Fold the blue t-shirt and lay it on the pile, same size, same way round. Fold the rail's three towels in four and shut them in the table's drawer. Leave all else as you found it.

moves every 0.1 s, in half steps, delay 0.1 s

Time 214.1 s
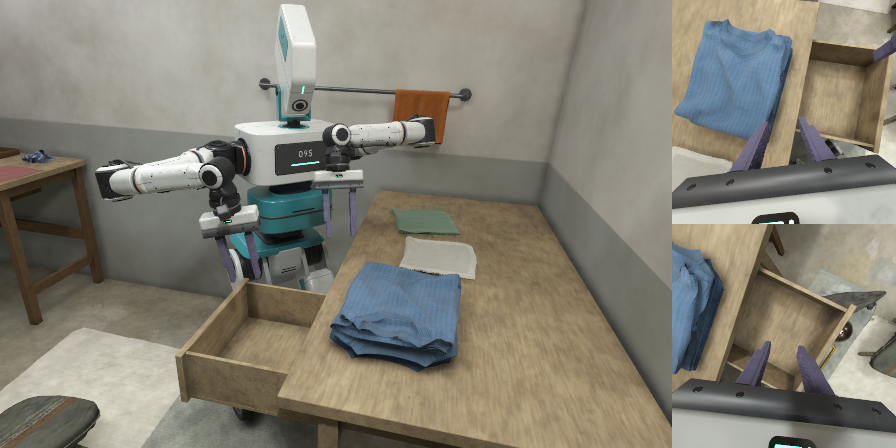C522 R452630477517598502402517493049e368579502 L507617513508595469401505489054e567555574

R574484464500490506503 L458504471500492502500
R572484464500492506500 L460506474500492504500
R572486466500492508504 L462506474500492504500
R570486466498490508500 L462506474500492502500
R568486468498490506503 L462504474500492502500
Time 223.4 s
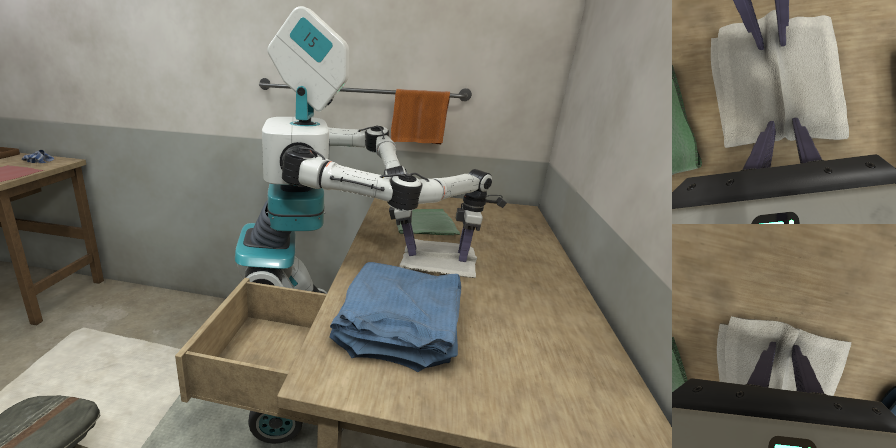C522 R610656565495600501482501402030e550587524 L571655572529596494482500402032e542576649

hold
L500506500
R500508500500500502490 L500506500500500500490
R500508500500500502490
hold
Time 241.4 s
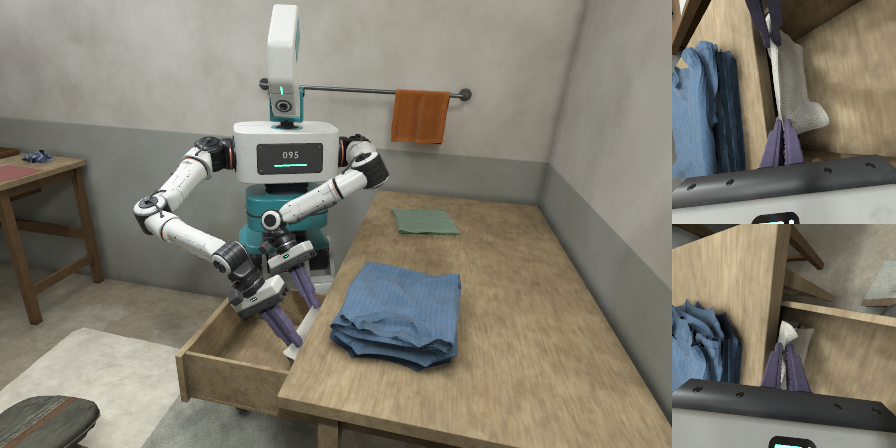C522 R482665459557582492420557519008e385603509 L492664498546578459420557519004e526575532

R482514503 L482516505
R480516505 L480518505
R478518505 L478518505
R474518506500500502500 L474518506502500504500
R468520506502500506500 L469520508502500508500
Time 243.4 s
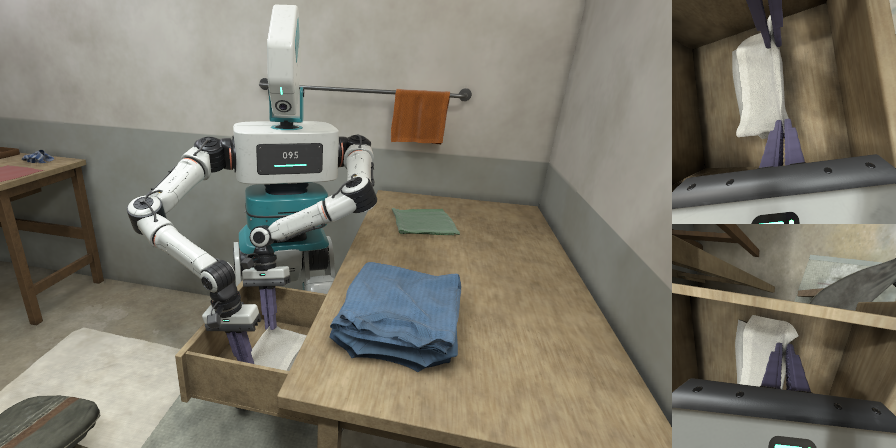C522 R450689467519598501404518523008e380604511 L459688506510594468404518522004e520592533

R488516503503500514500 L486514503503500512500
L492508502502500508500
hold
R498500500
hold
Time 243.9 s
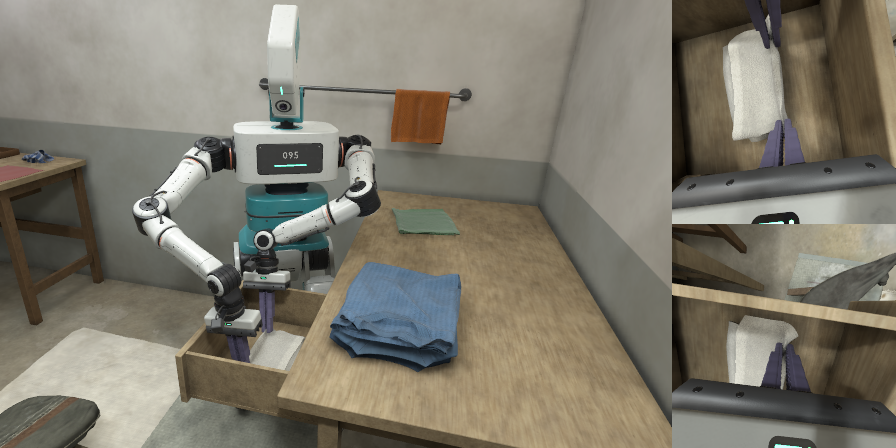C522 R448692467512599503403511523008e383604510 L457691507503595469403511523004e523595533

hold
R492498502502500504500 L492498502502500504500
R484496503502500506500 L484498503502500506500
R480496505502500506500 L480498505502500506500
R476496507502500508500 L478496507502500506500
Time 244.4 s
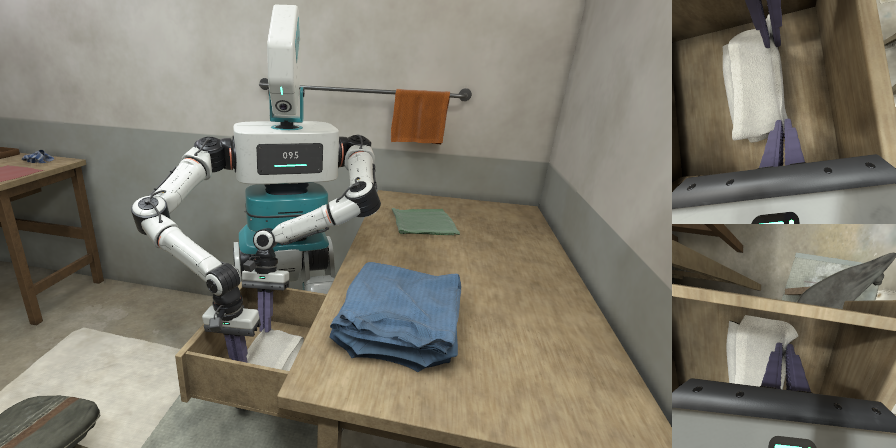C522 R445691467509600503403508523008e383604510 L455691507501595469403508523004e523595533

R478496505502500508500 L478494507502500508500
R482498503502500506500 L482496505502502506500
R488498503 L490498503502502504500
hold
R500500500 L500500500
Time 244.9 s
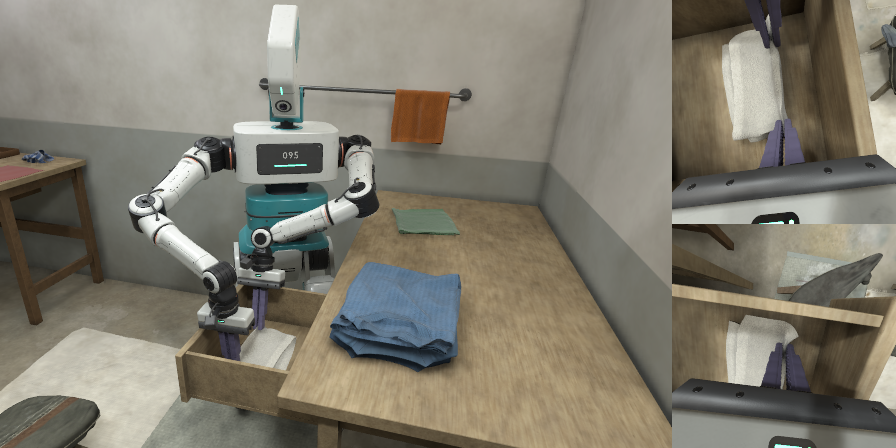C522 R441690469505600504403504524008e381603510 L450690508496596471403503524004e522596533

hold
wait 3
R500500500500500500510 L500500500500500500510
R500500500500500500505 L500500500500500500509
hold
hold
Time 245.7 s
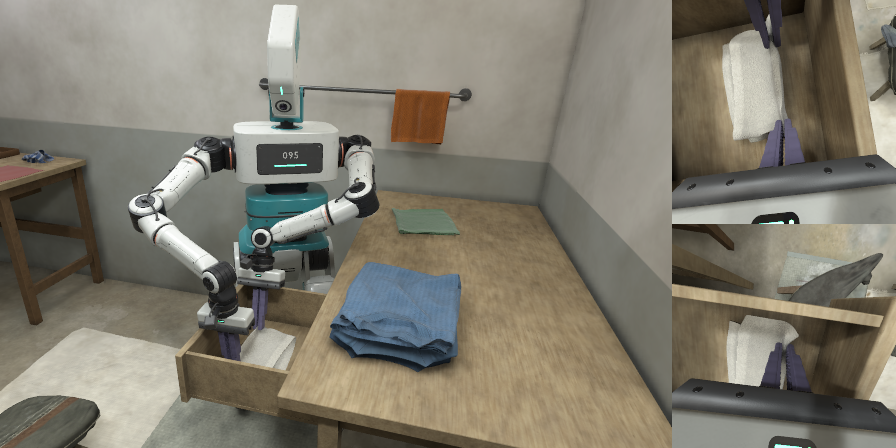C522 R441691469505600504403504524017e381603510 L450690508496596471403503524008e522596533

hold
hold
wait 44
R500500500500500500512 L500500500500500500513
R500498500
L500498500
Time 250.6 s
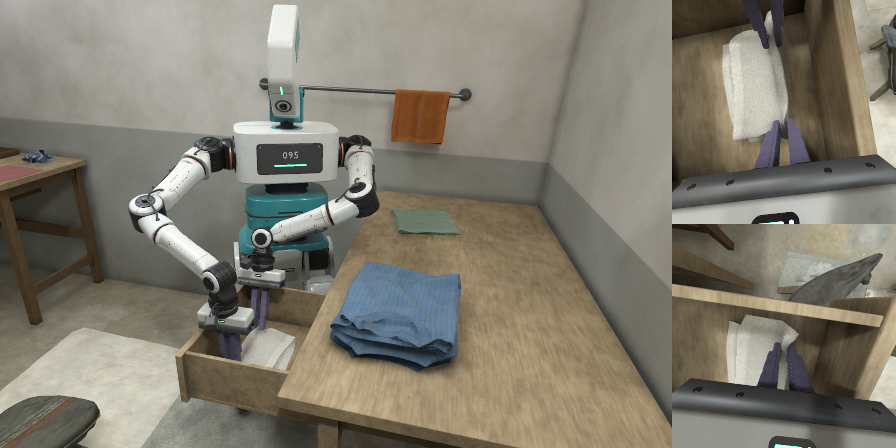C522 R441691469505600504403504524014e381603510 L450690508496596471403503524013e522596533

hold
hold
hold
R496498500500500500504 L496498502500500500504
R492492502 L490492503
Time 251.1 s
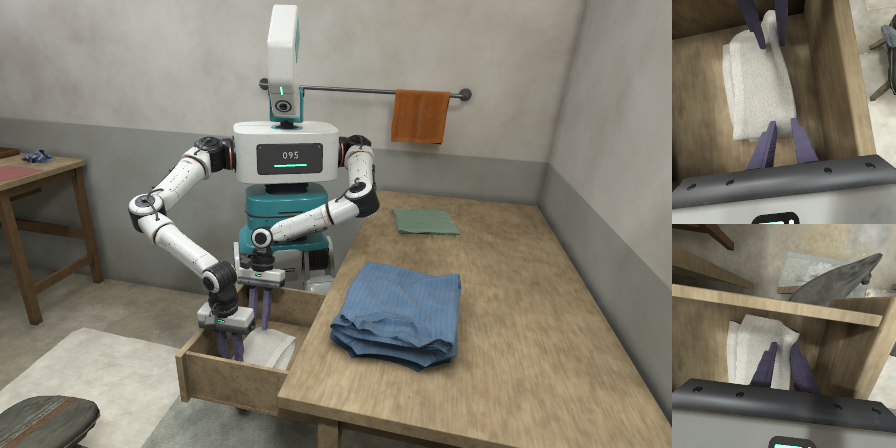C522 R441690469505600504403504524026e381603510 L450689508496596471403503524026e522596533

R488486503500500500504 L486486503500500500504
R486480503e482480501 L486480503
R488470503500500500504e484478499 L490472501500500500503
R496460502 L496460500
R502448500500500500503 L502448500500500500504
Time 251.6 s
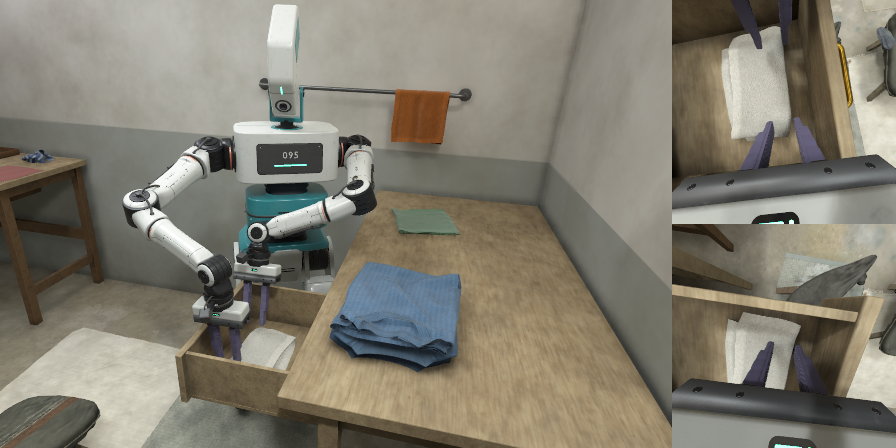C522 R438685469505600504403504524038e377599511 L447685509496596471403503523037e520594533

R504438498 L504436500
R504434498500500500504 L506436498500500500504
R504442500 L504442498
R502460500 L502460500
R502482500 L502482500
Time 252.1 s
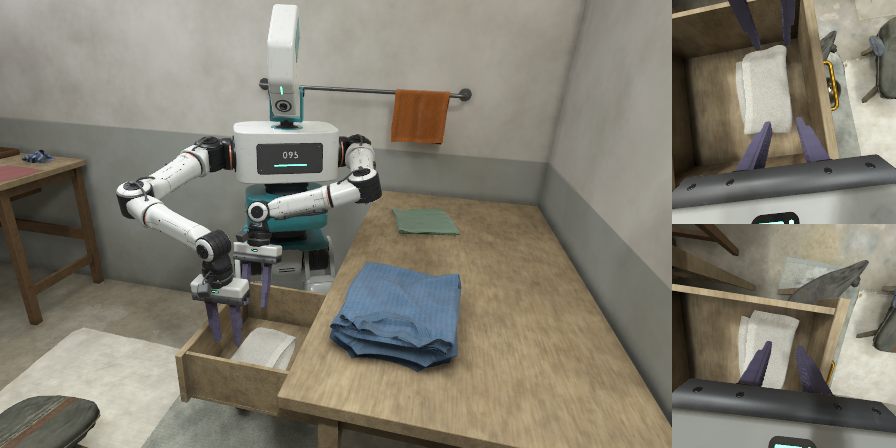C522 R439670469505600504403504524045e375592510 L448669509496595470403503524045e524585532

hold
hold
hold
R508472496502500502504 L508472496500500500503
R518440493502500502507 L518440495500500500507
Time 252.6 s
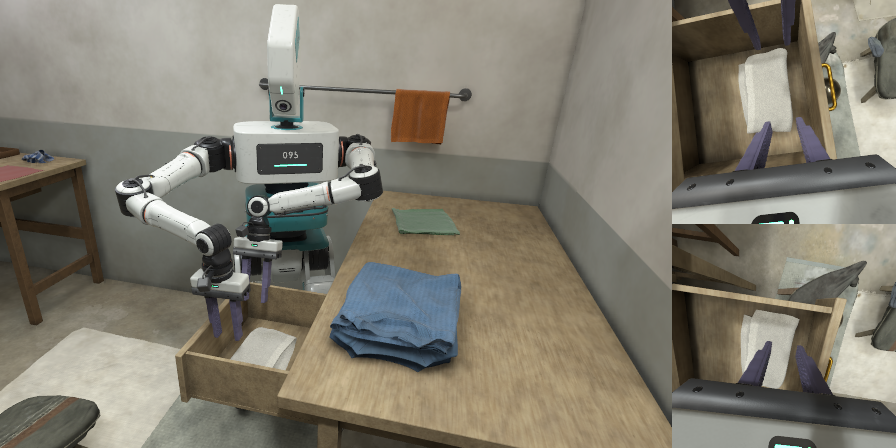C522 R439667469505600504403504524045e375592510 L448666509496596471403503524045e524584532

R527418492 L526420494
R527412492500500502504 L526412494502500502511e536444506
R527414490e531460488 L526414494e538446508
R527424490 L526424494e532462508
R523438483500500502500 L525440489500500500500e528472508
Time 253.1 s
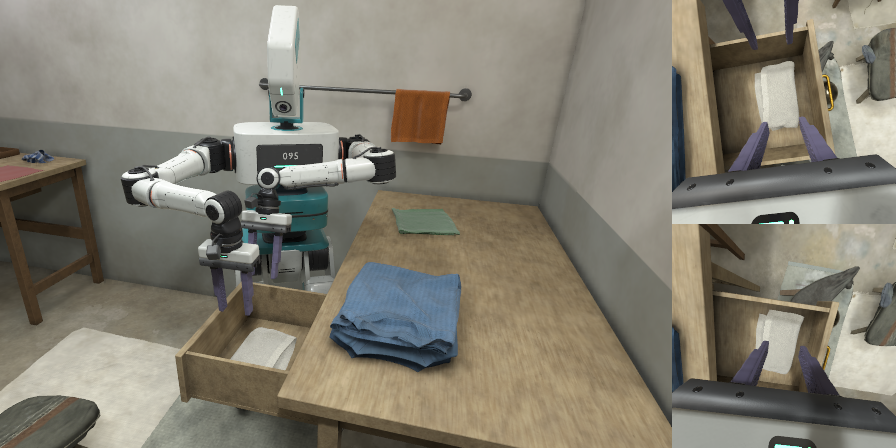C522 R446644466503600504403502524056e381583506 L455643507495596471403502524056e533572533

R519454479502500502504 L523454483500500500504
R518458471 L522458475
R514462465500502500500 L518460469500502502500
R512464461 L516464463
R512468459500502502504 L516468463500502500504
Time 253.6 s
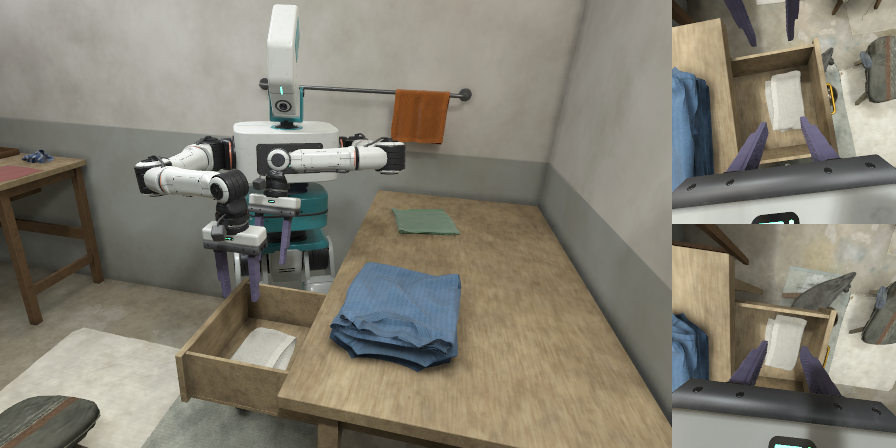C522 R451631459503600505403501525060e392576504 L461630501493596471403501525060e539566535

R511472457 L514472461
R508474460 L512474463
R506476466 L510476469500500502500
R506480472498502502500 L510480475500502502500
R505490484 L505490484
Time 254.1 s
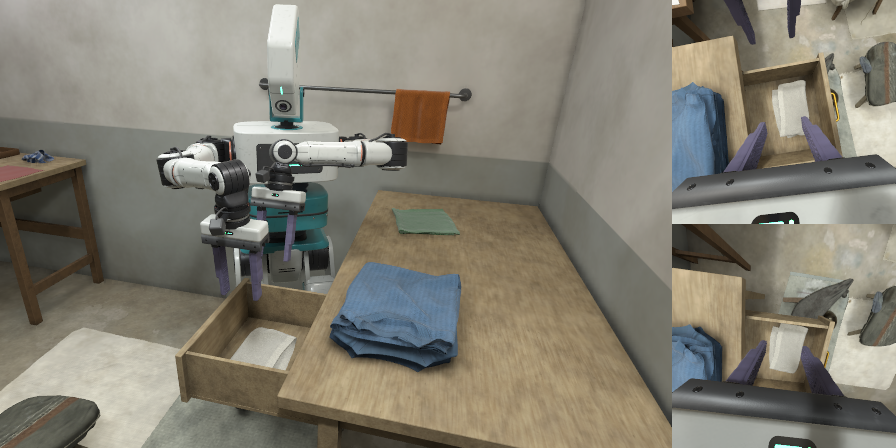C522 R453624449502600506403500525064e406570503 L465623491493596472403500525064e540563536

L500498496500500500503
R498500498
hold
hold
hold
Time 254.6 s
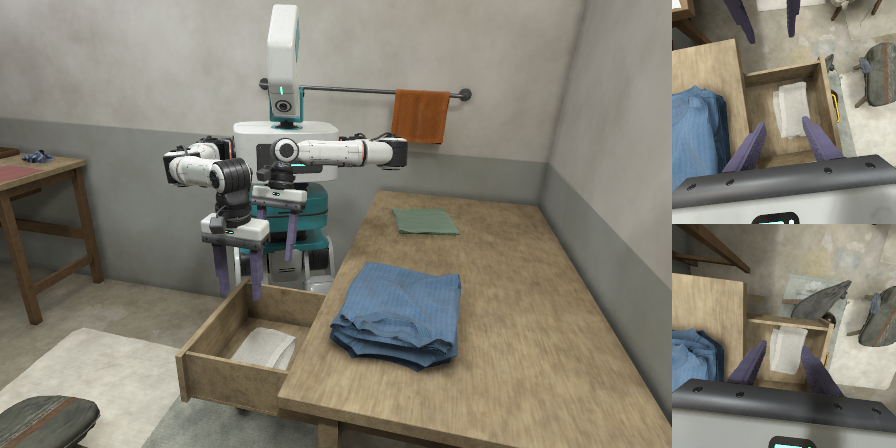C522 R454623447501600505403500526064e410569504 L465622490492596472403500526067e541563536

hold
B500500501
B500500505
B500500511
B500500518
B500500524
R502500500 L502500500 B500500529
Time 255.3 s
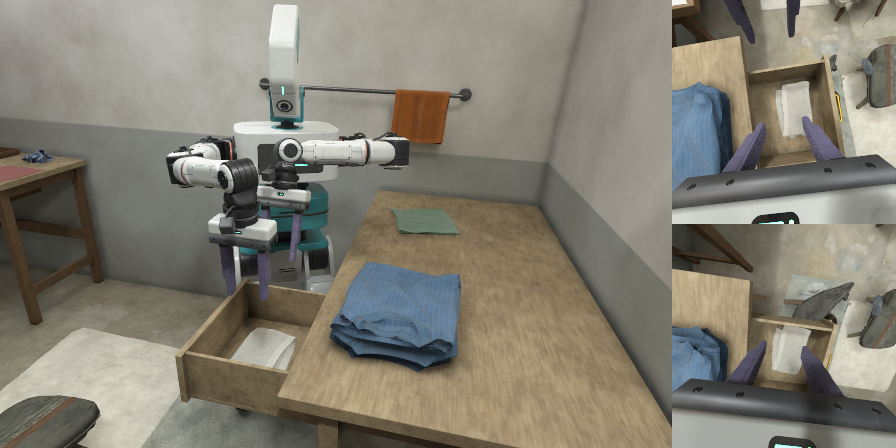C522 R459623447501600505403500523064e413569502 L469622490493596471403500523067e543563538

B500500534
R502500500 B500500539
B500500544
R502500500 B500500550
L502500500 B500500555
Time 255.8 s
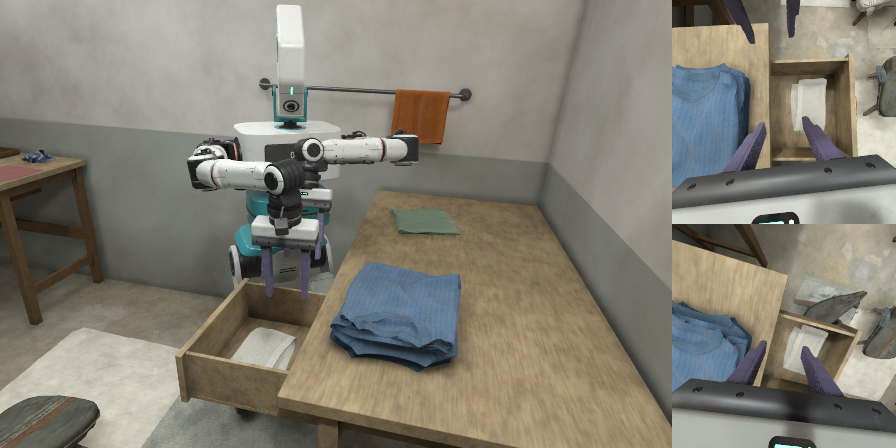C522 R481623449500600505400500509064e428569497 L485622493497596471400500509067e552563551

B500500559
B500500562
B500500566
B500500570
R502500502 B500500573
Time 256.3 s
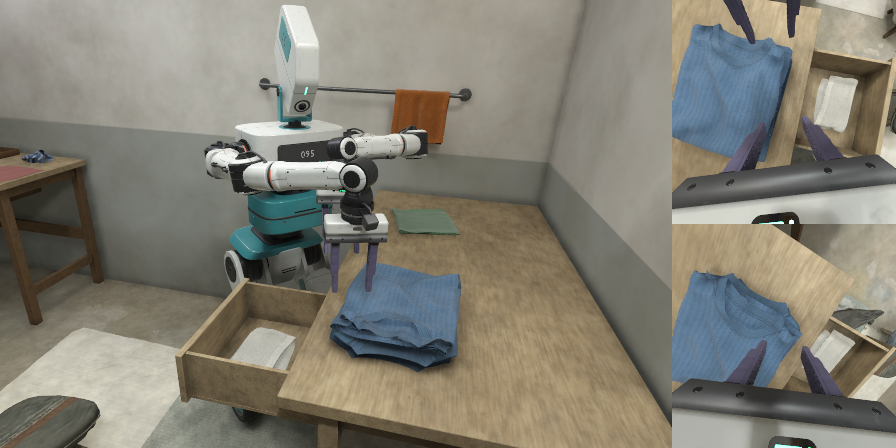C522 R517623458499600505401500486064e455569493 L511622502504596471401500486067e562563574

B500500576
B500500578
B500500580
B500500582
B500500583
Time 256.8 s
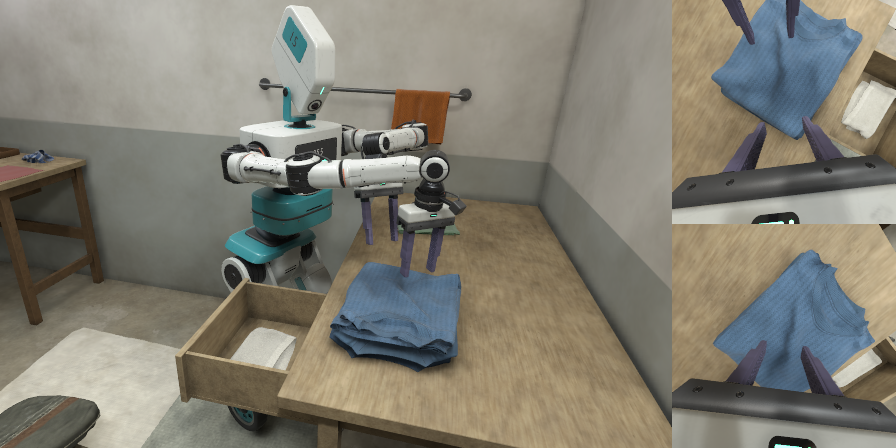C522 R562623485497600505411500455064e495569499 L542622524513596474411500455067e568563612

B500500583
B500500584
B500500584
L500498502 B500500583
B500500582
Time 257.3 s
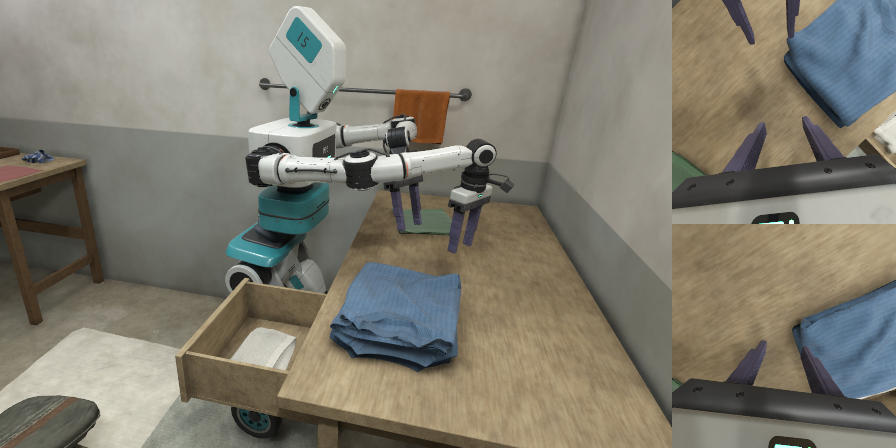C522 R596623525496600503430500429064e528569516 L565622555521596479430500429067e560563647

L500500500 B500500581
B500500579
B500500577
B500500575
B500500572
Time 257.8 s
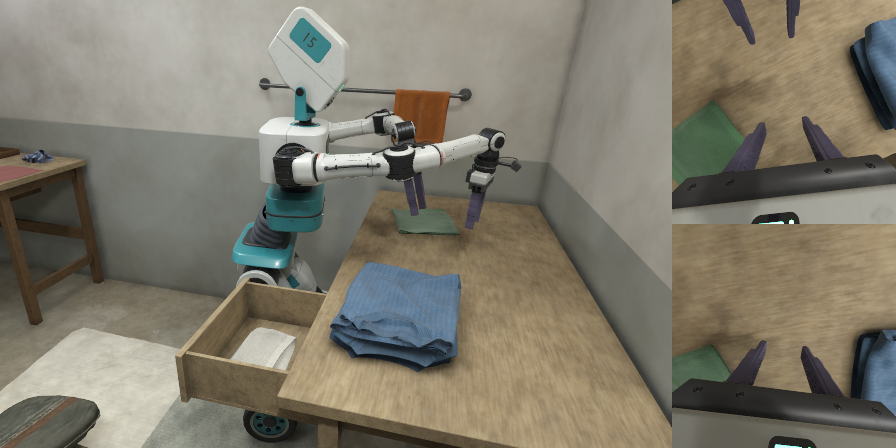C522 R613623565495600502452500412064e548569536 L575622586526596486452500412067e548563670

B500500568
B500500565
B500500561
B500500556
L500500498 B500500552
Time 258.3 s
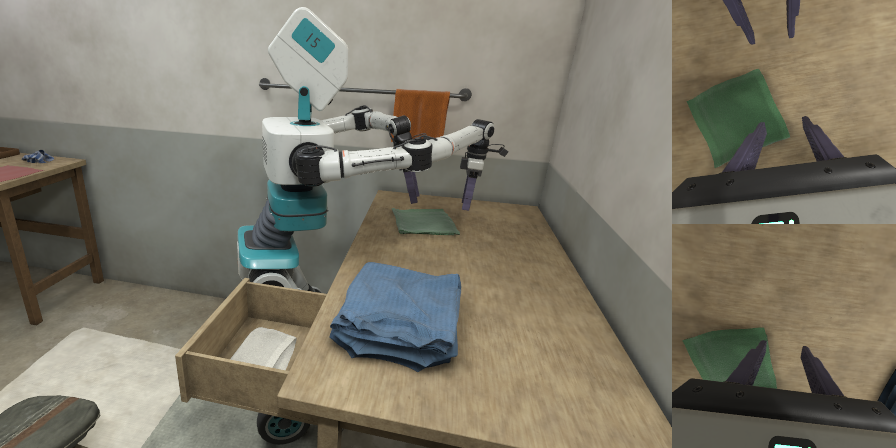C522 R619623607495600501477500403064e564569561 L576622617528596493477500403067e528563691

R502500498 B500500548
B500500542
B500500537
R500500498 B500500532
B500500526
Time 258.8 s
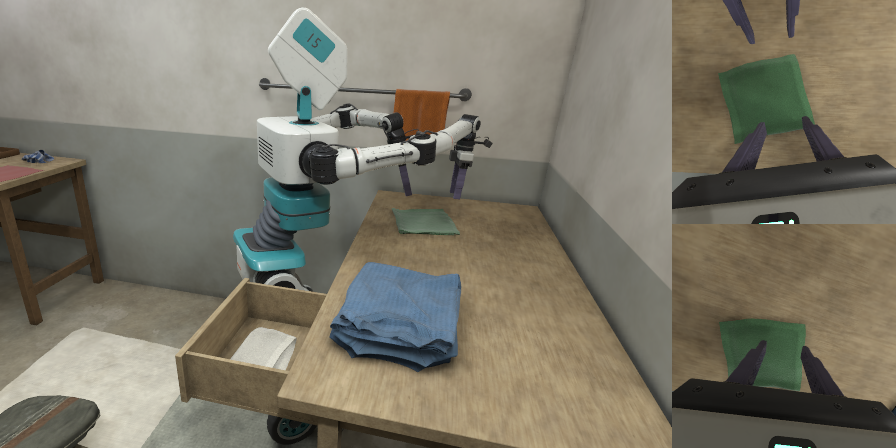C522 R616623637495600500496500400064e571569583 L572622638529596498495500400067e510563703

B500500520
L500500498 B500500514
R500500498 B500500509
hold
hold
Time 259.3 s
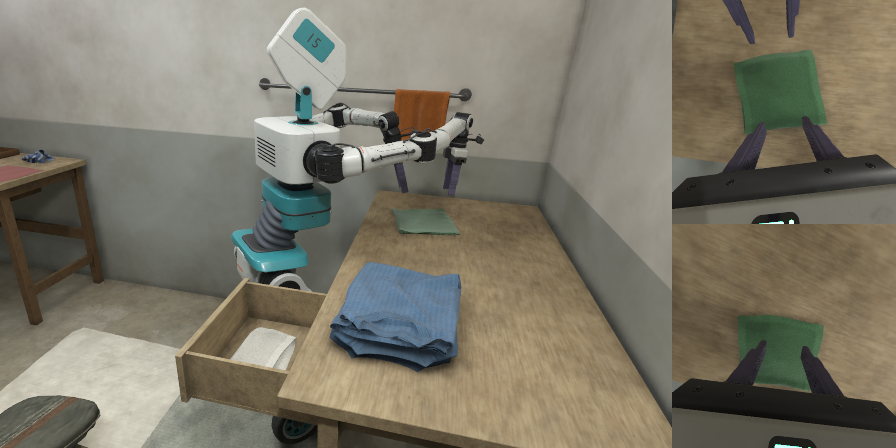C522 R614623645495600500501500400064e572569588 L570622645529596500501500400067e506563705

R500504500 L500504500
R500522502 L500522502
R500544506500498500500 L502546502500498500500
R498564508500496500500 L502564504500496500500
R495574510 L502572504
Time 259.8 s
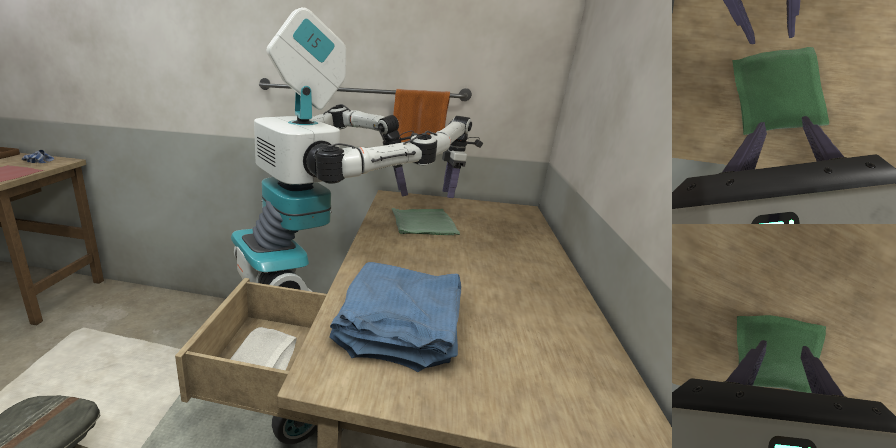C522 R614630646495600500502500400064e573573587 L571629645529596501503500400067e506567705

R498576508500498500500 L502576504500498500500
R500574508 L502574502500496500500
R500564506500498500500 L502564502
R498550506502496500500 L502550502500498500500
R498534504 L500536502
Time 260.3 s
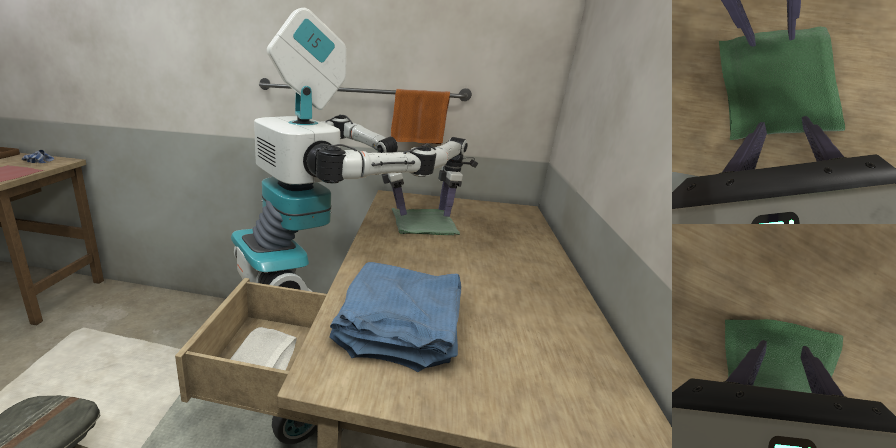C522 R614648648494600499504499400064e572581588 L571647646529596502505500400067e507576705

R500524500 L500526500
R500520500 L500518500
R502516500 L500516500
R500512500 L500514500500500500497
R500510500 L500512500
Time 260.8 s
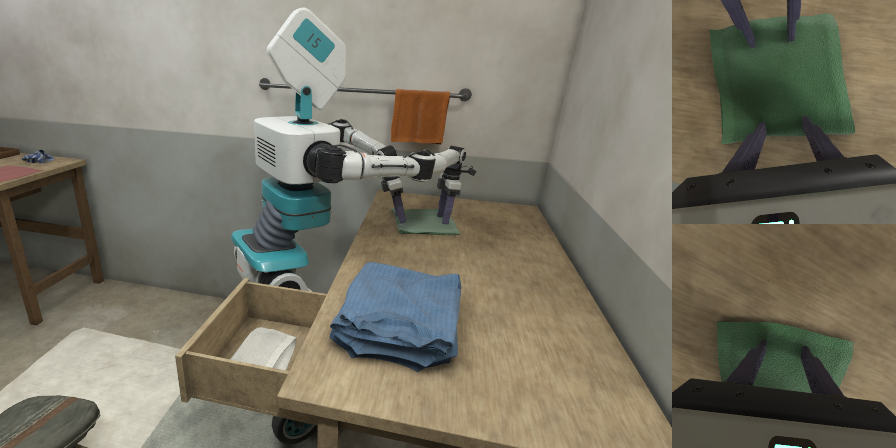C522 R613655649494600500506500400064e572585588 L571654646529596502505500400067e507579705

R500508500
R500508500 L500506502500500500496
hold
L500506500500500502503
hold
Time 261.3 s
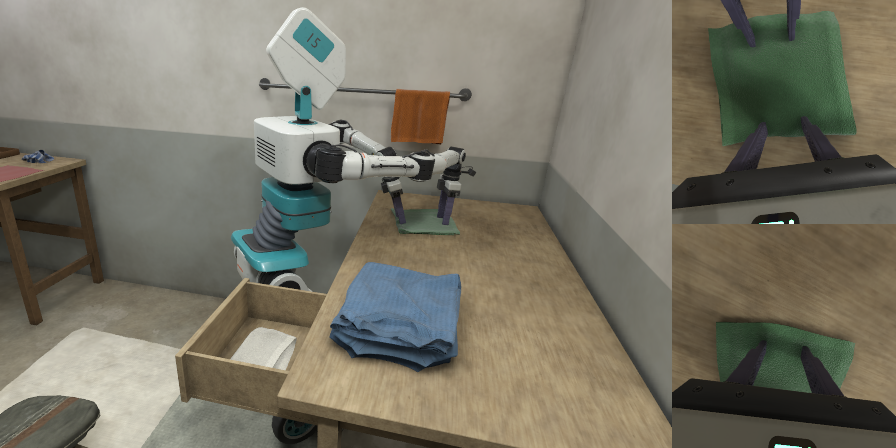C522 R613656649495600500506500400064e572585588 L571655646530595502505501400063e507580705

hold
R500508500500500500493 L500506500498500500494
hold
hold
R500508500498500500504
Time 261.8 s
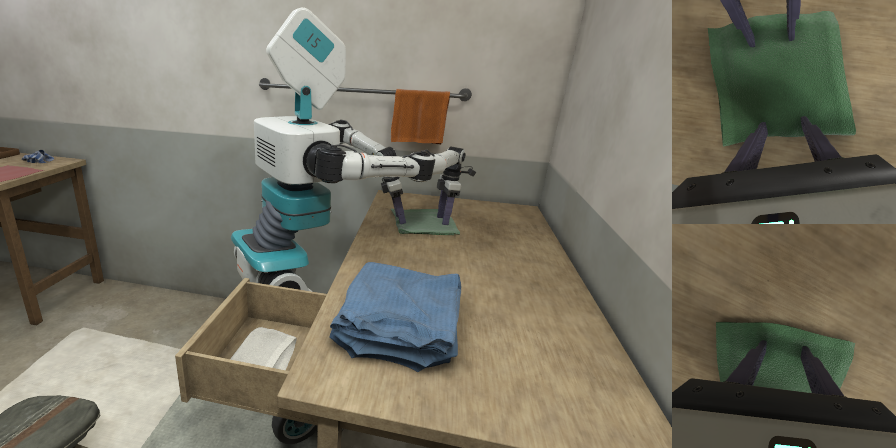C522 R613656649495600500506500400064e572585588 L571655646530595502505500400058e507580705

hold
R500508500500500502500
R500508500500500502490 L500506500500500502490
R500508498500500500490 L500506500500500502490
hold
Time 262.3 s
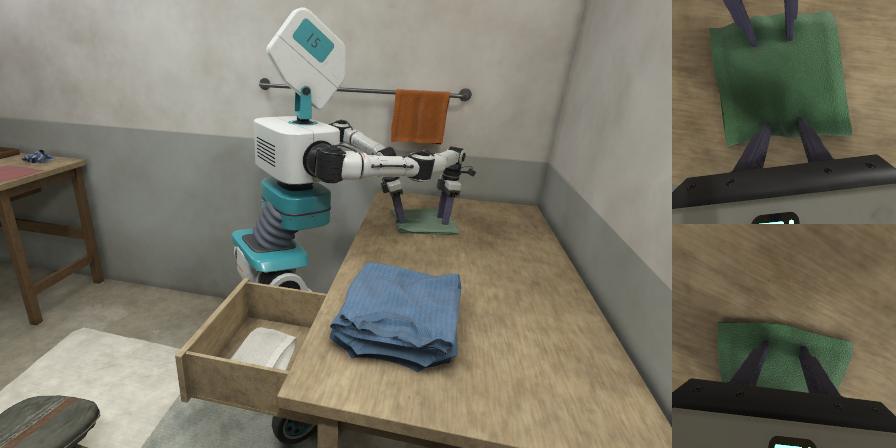C522 R613656649495600500506500400058e572585589 L571655646529596502505501400048e508580705

hold
hold
R500508500500500502492 L500506500498500500493
hold
L500506500500500502493
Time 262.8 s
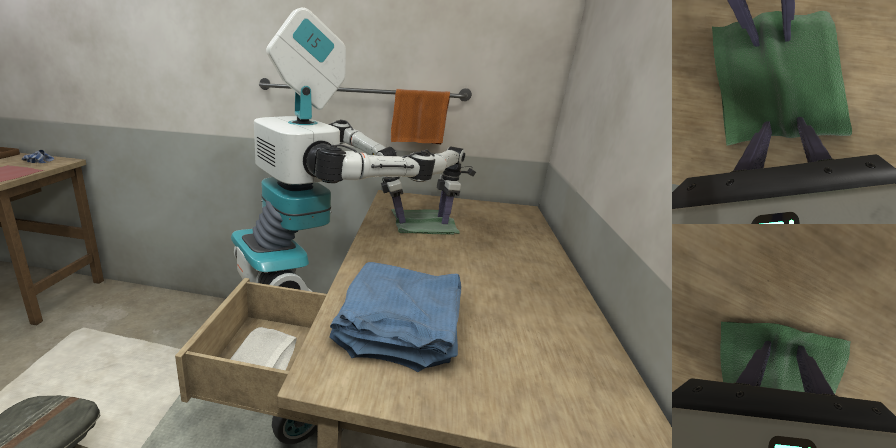C522 R613656649495600500506500400048e572585589 L571655646530595502505500400048e507580705

hold
hold
L498506500498500500500
R500508498500500500492 L498506500498500500490
hold
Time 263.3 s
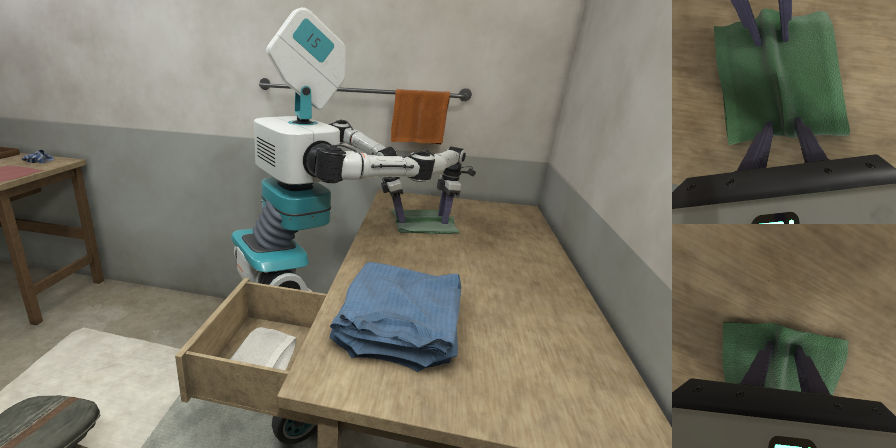C522 R613656649495600500506500400041e572585589 L571655646529596502505501400042e507580705

hold
hold
R500508498498500502490 L500508500500500502491
hold
hold
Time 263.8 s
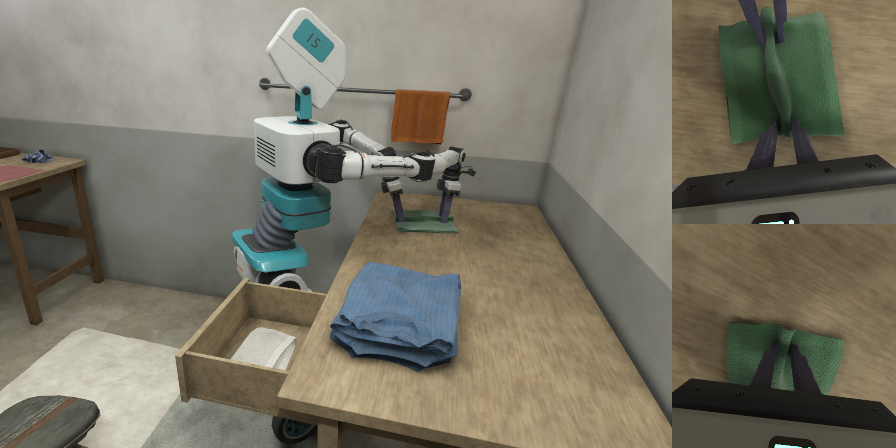C522 R613656649495600500506500400024e572585589 L571655646530596502505500400025e507580705

hold
R500508498500500500491 L500506500500500500490
hold
hold
hold
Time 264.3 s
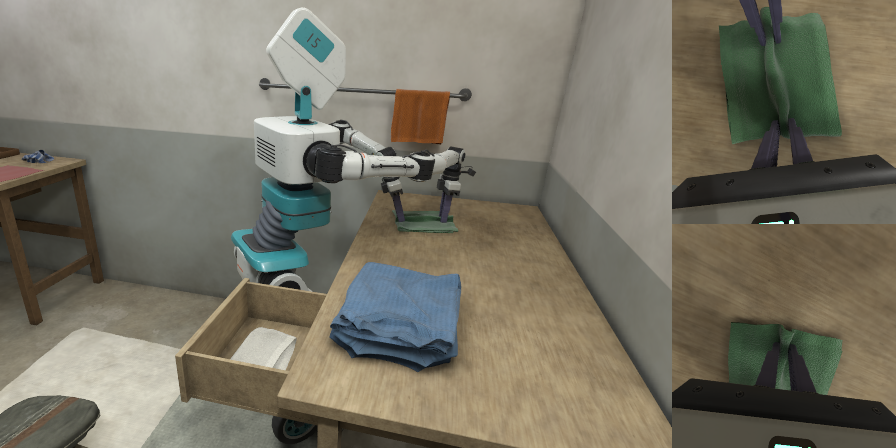C522 R613656649495600500506501400017e572585588 L571655646530595502505500400018e507580705

R500508498498500500491 L500508502500498502491
hold
hold
hold
R502508498500500502493 L500508504500500502493
hold
